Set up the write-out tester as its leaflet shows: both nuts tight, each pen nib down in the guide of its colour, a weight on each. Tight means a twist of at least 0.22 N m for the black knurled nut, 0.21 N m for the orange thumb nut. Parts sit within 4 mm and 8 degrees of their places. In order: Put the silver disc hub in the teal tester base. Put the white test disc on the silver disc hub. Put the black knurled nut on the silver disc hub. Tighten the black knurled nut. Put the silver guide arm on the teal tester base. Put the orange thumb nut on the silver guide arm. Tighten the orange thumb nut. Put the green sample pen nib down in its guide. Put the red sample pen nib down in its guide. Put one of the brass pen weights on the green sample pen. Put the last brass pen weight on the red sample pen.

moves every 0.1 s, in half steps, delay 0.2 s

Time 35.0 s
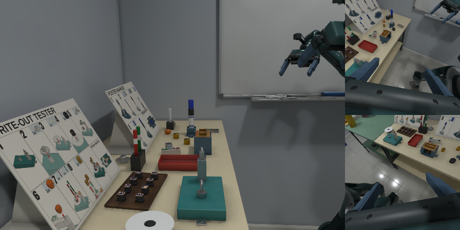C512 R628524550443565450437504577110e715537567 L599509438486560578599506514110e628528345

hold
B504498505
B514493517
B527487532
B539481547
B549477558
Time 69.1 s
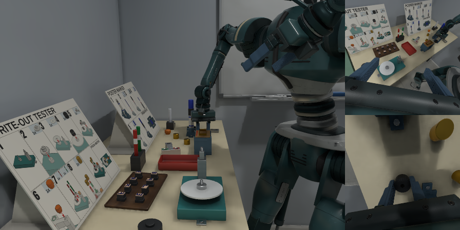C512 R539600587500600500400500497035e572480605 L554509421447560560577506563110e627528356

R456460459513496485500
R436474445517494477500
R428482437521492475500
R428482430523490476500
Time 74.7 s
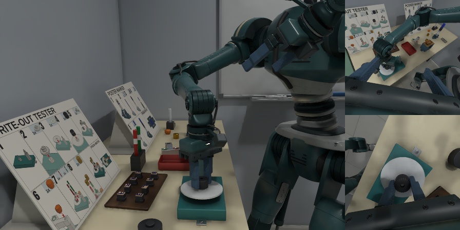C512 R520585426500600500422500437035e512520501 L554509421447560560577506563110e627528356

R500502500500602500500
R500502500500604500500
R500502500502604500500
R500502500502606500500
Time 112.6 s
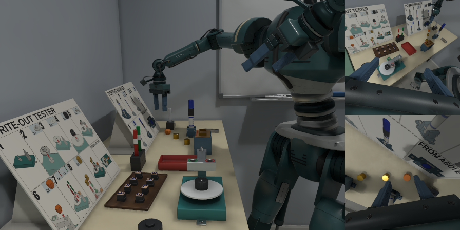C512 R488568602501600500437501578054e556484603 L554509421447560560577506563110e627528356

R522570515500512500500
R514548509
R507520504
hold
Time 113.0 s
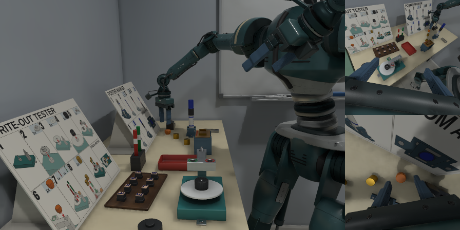C512 R493588611501600500447500585054e552487602 L554509421447560560577506563110e627528356

hold
hold
R505518495500502500500
R508536490
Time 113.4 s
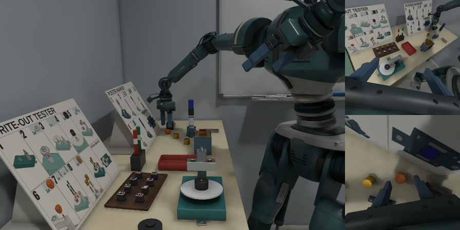C512 R494590612500600500448500585054e552488602 L554509421447560560577506563110e627528356

R506542492
R501538498
R500524500
hold
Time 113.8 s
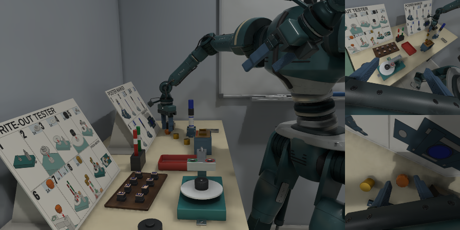C512 R495595611500600500448500586054e549490601 L554509421447560560577506563110e627528356

hold
hold
R500500500500500502460
R500500500500500502460
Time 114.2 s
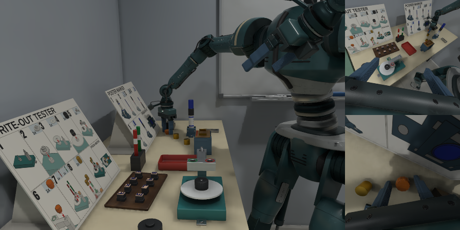C512 R496599611500600500448500586054e548491600 L554509421447560560577506563110e627528356

R500500500500500500460
R500500500500500500460
R500500500500500500464
hold
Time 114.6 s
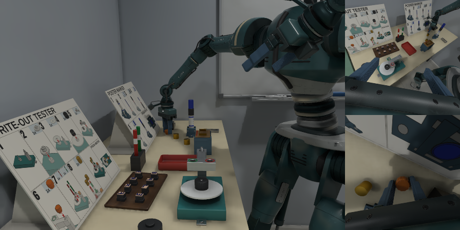C512 R496599611500600500448500586032e548491600 L554509421447560560577506563110e627528356

R500486500
R500458498
R498436484500496500500e534474513
R499430459500490500500e540476513
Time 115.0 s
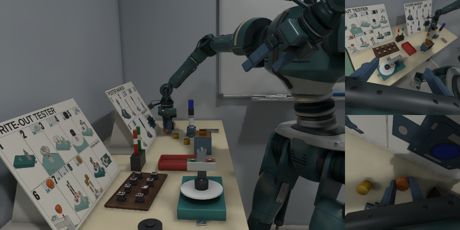C512 R496598611500600500449500586031e549491600 L554509421447560560577506563110e627528356

R495432433500484500500
R495434417500480498500
R495436409500478498500
R495436407500478500500
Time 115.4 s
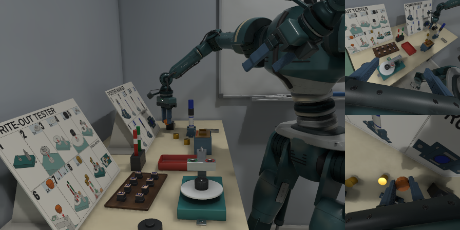C512 R495583600499600500441499581031e556485603 L554509421447560560577506563110e627527356

R493438407500478500500
R494440405500478498500
R496444402500478498500
R497448400500478498500
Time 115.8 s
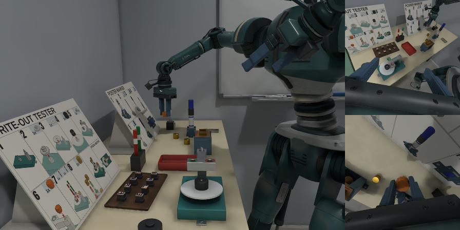C512 R494569580499600501429499570031e559483603 L554509421447560560577506563110e627527356

R499456398500478500500
R500464393500476500500
R503474388500476498500
R505484390500478498500
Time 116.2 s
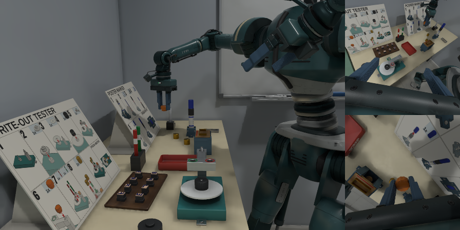C512 R493558559500600501418499557031e554485602 L554509421447560560577506563110e627527356

R511492389498478500500
R515498388498478500500
R519502389500478500500
R524506390500478500500e427538441
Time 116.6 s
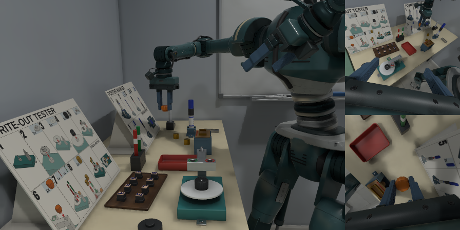C512 R495555535500600500409500543031e541493597 L554509421447560560577506563110e627527356

R528510391500478498500e430534436
R532510390498478499500
R534512391498478500500
R535512393500478500500
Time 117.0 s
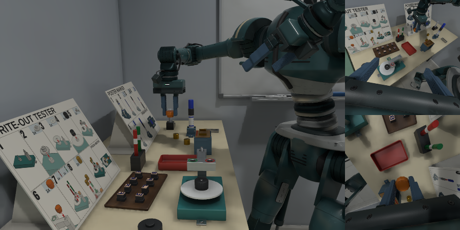C512 R501556511501600501404500527031e525502584 L554509421447560560577506563110e627528356

R537512393500478500500
R539512392500478500500
R539512394498478500500
R540512396500478498500
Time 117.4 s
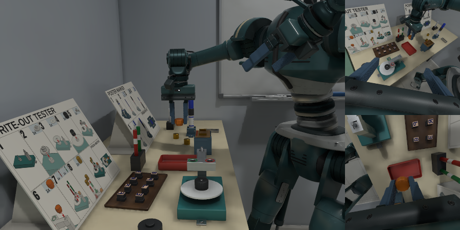C512 R509559488500600501401500511031e513510565 L554509421447560560577506563110e627527356

R542512396500478498500
R540512396498478500500
R536510407498480500500
R528508428498486500500
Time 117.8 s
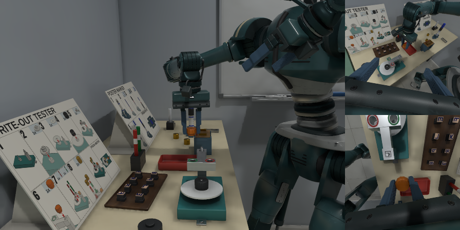C512 R518562466501600501400501494031e506515542 L554509421447561560577506563110e627527356

R518504453498492500500
R508502480
R501500496500498500500
hold
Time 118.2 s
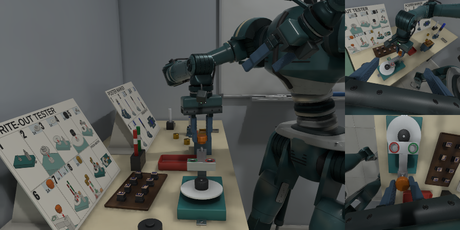C512 R523563453500600500401500485031e506517525 L554509421447560560577506563110e627527356

hold
R500504502
R500508502
R498510500
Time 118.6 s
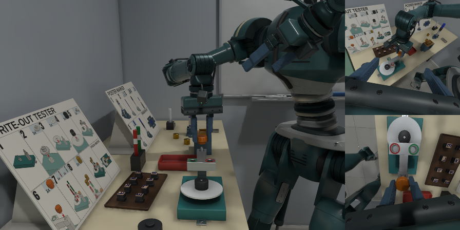C512 R523563452500600500401500485031e506517525 L554509421447560560577506563110e627528356

R498508500
R500508500
R500508500
R500510500
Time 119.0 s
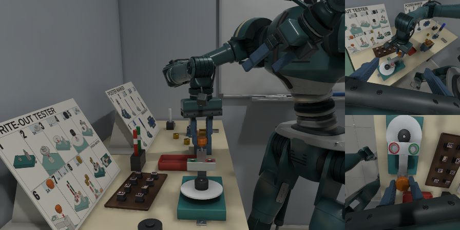C512 R523565452500600500401500485031e506518525 L554509421447560560577506563110e627528356

R500510500
R500508500
R500508500
R500508500
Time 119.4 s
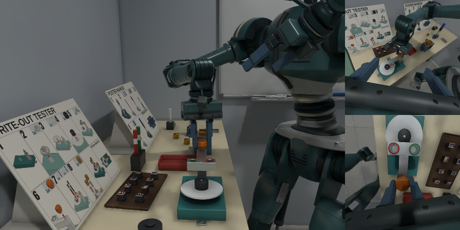C512 R523567452500600500401500484031e506519525 L554509421447560560577506563110e627528356

R500508502
hold
hold
R500504502501544498500
R500504502502590500500
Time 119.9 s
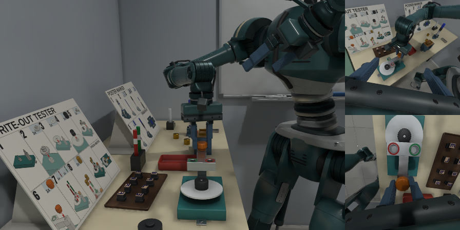C512 R523568452500600500401500484031e506519525 L554509421447560560577506563110e627528356

R500504502502608500500
R500504502501610498500
R500504502502610500500
R500504502502610500500e500500500
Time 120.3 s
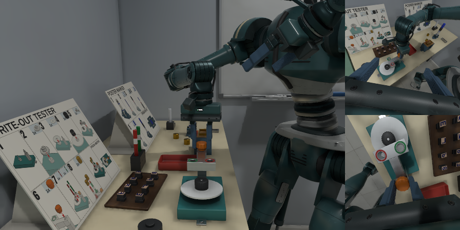C512 R523568452500600500406500535031e508522525 L554509421447560560577506563110e627528356

R500504502501608498500
R502504501501610498500e502504500
R502504501502610500500e498498500
R502504501502610500500
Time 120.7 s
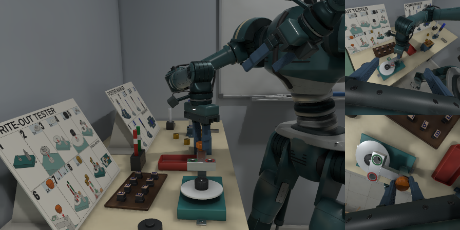C512 R523568452500600500459500591031e508524525 L554509421447560560577506563110e627528356

R502504500502610500500e500502500
R502504500502610500500e500498500
R502504500502608500500
R502504500502602500500
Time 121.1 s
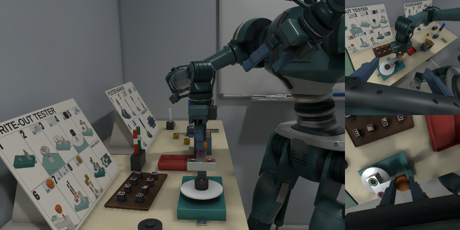C512 R523568452500600500538500593031e508524525 L554509421447560560577506563110e627528356

R502504500501566498500
R502504500501524498500
hold
hold
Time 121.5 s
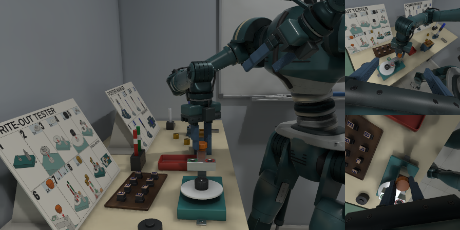C512 R523568452500600500587500549031e510526525 L554509421447560560577506563110e627528356

R501502498501500498514
R501500498501492498512
R500500500500454500500
R500498500500414500500
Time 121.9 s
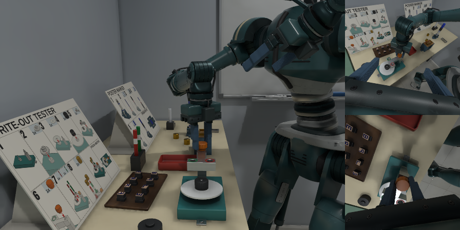C512 R523568452500600500588500548035e510527525 L554509421447560560577506563110e627528356

R500498500500392498500
R500500500500388498500
R500500500498388500500
R500498500498388500500
